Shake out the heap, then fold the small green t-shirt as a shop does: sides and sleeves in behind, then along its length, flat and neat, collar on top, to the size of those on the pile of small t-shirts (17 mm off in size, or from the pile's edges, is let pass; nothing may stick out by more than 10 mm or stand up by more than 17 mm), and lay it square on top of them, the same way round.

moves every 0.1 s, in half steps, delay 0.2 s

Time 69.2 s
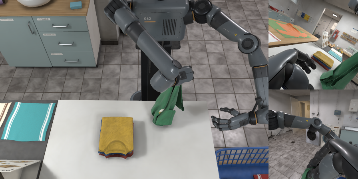C553 R550723444506580559597482516000t515537624i524550625m506550625r487548621e477661475 L594771417435541564570500572057t517490623i527417625m506416625r484416621e630716481

R515500506498498499500 L503500499
hold
hold
L500500500
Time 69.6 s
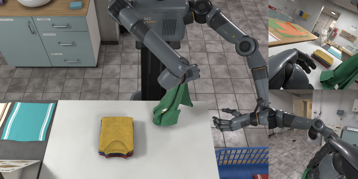C553 R555723445504582557597482519000t515537624i524550625m506550625r487548621e481661475 L596772417437542565572500570057t517490623i527417625m506416625r484416621e628718480

hold
hold
hold
hold
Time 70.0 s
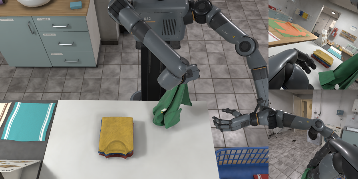C553 R554723445504582557597482519000t515537624i524550625m506550625r487548621e481661475 L596772417437542565572500570057t517490623i527417625m506416625r484416621e628718480

hold
hold
hold
hold
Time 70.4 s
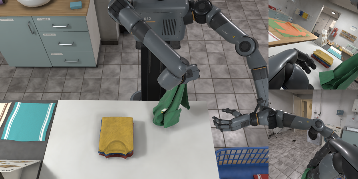C553 R554723445504582558597482519000t515537624i524550625m506550625r487548621e481661475 L596772417437542565572500570057t517490623i527417625m506416625r484416621e628718480

hold
hold
hold
hold
